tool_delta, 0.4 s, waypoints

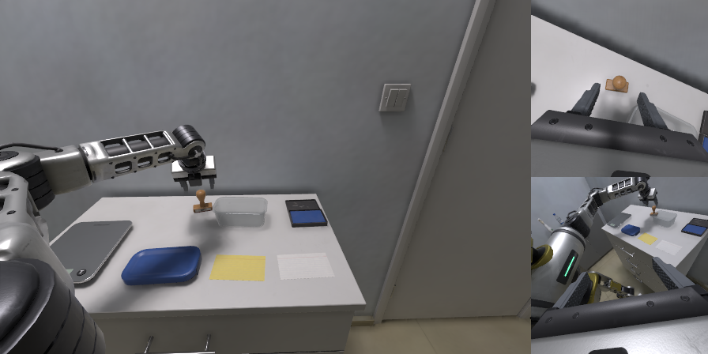R 235 100 53, -79 46 41, 52 13 85, 110. L -203 332 618, -13 83 54, 97 0 22, 66. Camera 442, 0 44 90, 100 0 0

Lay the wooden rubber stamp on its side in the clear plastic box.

L501499555502500497500
